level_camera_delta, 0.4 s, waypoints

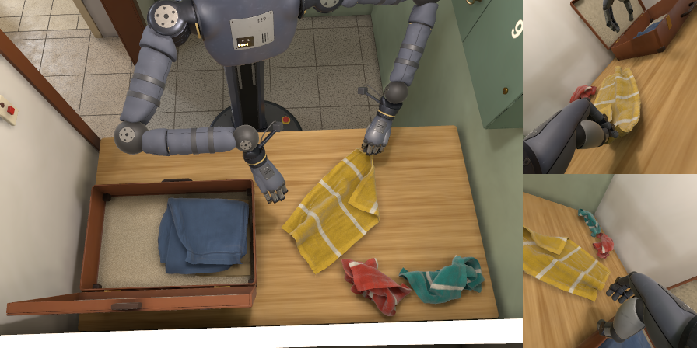R 14 1197 410, 0 100 0, 63 0 -78, 45, tips 15 17 124, 21 77 125, 4 77 125, -12 78 122, -27 80 109. L 337 1304 584, -8 98 -17, 42 18 89, 0, tips 11 -52 122, 20 -42 123, 1 -53 127, -13 -47 121, -27 -49 110. Base. Camera 1402, -2 94 35, 100 2 0

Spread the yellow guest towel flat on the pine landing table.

R508522482500493500500t500499500i500500500m500500500r499500500l500500500 L515525510497512502500t510464476i498518490m505517491r500499500l500499500 B500500500
